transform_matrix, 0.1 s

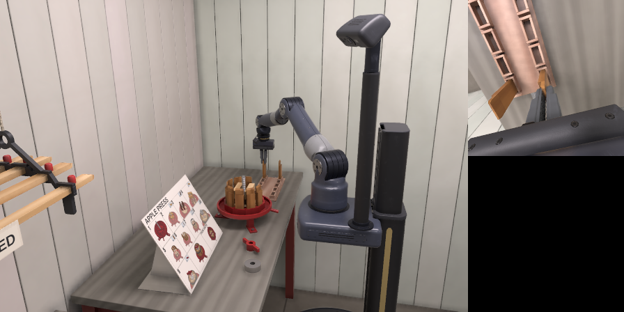R 431 -523 117, 0 0 -100, 100 0 0, 6. Base. Camera 20 1513 817, 26 -92 -31, -96 -26 -3
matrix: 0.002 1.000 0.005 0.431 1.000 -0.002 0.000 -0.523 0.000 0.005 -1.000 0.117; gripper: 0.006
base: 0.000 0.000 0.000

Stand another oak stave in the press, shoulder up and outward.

matrix: 0.002 1.000 0.005 0.431 1.000 -0.002 -0.002 -0.523 -0.002 0.005 -1.000 0.117; gripper: 0.000
